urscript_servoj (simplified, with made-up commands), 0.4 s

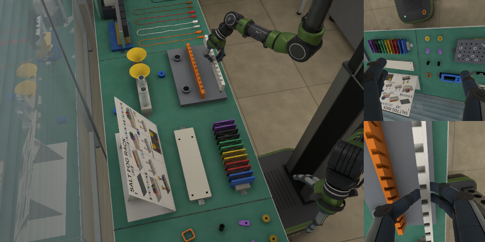R joints 62 -8 91 -142 63 -68, 307 -515 109, 3 0 -100, -99 10 -3, 9, tips 0 -12 144, 12 14 146, -12 14 147. L joints 24 -8 139 -16 -107 -132, 367 338 372, 11 -26 -96, 24 94 -23, 126, tips 0 75 145, 12 -74 147, -12 -74 147. Torso joints 842. Base. Camera 807 560 1299, -17 -54 -83, -95 30 0
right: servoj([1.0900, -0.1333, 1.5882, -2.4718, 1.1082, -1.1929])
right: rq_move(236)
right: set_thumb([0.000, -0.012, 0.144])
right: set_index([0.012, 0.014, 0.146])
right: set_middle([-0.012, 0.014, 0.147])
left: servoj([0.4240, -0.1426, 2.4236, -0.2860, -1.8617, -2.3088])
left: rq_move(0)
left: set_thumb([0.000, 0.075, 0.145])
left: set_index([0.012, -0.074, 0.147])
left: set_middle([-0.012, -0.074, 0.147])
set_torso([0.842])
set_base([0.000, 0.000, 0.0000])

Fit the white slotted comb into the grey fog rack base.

right: servoj([1.0921, -0.0975, 1.4948, -2.4866, 1.0773, -1.2249])
right: rq_move(255)
right: set_thumb([0.000, 0.015, 0.129])
right: set_index([0.012, -0.011, 0.134])
right: set_middle([-0.012, -0.012, 0.134])
left: servoj([0.4245, -0.1437, 2.4245, -0.2863, -1.8609, -2.3092])
